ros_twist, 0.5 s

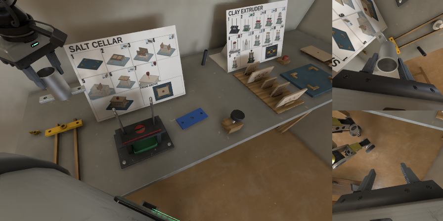R 300 -300 290, 0 0 -100, 92 -39 0, 70. L 303 447 251, 1 18 -98, -100 0 -1, 54. Base. Head 20 52. Camera 111 26 509, 58 21 -79, 34 -94 0

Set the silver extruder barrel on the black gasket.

right_twist: {linear: {x: 0.000, y: 0.000, z: 0.000}, angular: {x: 0.00, y: 0.00, z: 0.00}}
right_gripper: {position: 0.070}
left_twist: {linear: {x: -0.005, y: -0.217, z: 0.086}, angular: {x: 0.00, y: 0.00, z: -0.02}}
left_gripper: {position: 0.044}
cmd_vel: {linear: {x: 0.000, y: 0.000}, angular: {z: 0.000}}
head: {pan: 0.00, tilt: 0.00}
